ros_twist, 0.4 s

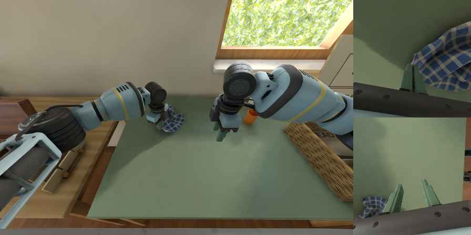R 459 -153 181, -1 0 -100, -100 -1 1, 40. L 595 88 61, 0 1 -100, 89 -46 0, 2. Base. Head 0 45. Camera 189 0 529, 71 0 -70, 0 -100 0

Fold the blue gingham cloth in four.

right_twist: {linear: {x: 0.000, y: 0.000, z: 0.000}, angular: {x: 0.00, y: 0.00, z: 0.00}}
right_gripper: {position: 0.040}
left_twist: {linear: {x: -0.109, y: 0.050, z: 0.018}, angular: {x: -0.02, y: -0.01, z: -0.10}}
left_gripper: {position: 0.004}
cmd_vel: {linear: {x: 0.000, y: 0.000}, angular: {z: 0.000}}
head: {pan: 0.00, tilt: 0.00}
